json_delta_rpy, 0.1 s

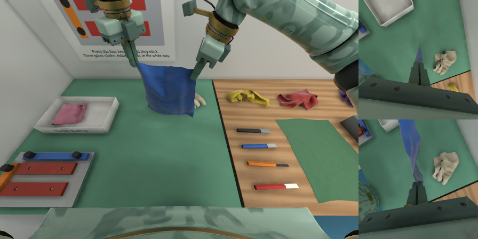R 499 -48 1061, 8 34 -94, 97 -25 -1, 2. L 552 149 1074, 0 -1 -100, 76 -64 0, 2. Base. Head 0 55. Camera 169 0 1289, 57 0 -82, 0 -100 0

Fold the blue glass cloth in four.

{"right": {"position": {"x": 6.0, "y": 5.8, "z": -1.4}, "grip": 0.03}, "left": {"position": {"x": 6.3, "y": 5.7, "z": -1.4}, "rotation": {"roll": 0.2, "pitch": 0.1, "yaw": -0.5}, "grip": 0.05}}
